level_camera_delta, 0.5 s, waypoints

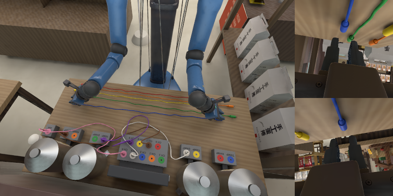R -433 691 368, -74 67 9, -13 0 -99, 20. L 375 691 267, 74 67 -9, 13 0 99, 20. Base. Camera 1541, -1 88 48, 100 2 0

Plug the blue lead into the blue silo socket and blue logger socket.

R501531497499501499500 L500532496500500500500 B500500500
